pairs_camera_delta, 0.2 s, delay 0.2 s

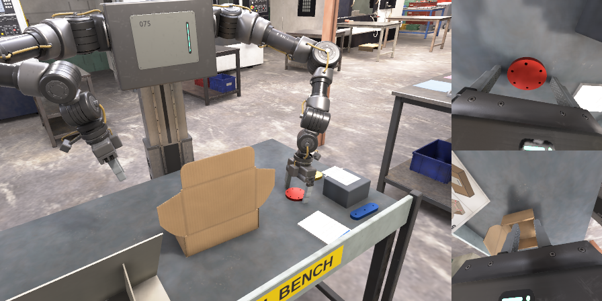R -299 64 856, 29 80 53, -42 -39 82, 30. L 264 157 1133, -10 92 38, 42 39 -82, 102. Base. Camera 680, -5 -89 -45

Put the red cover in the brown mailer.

R: position x=+0 y=+0 z=+0 | L: position x=+0 y=+0 z=+1 rotation rx=+0.0 ry=+0.0 rz=+0.0 grip=-40 | base forward=+0 left=+0 turn_left=+0.0
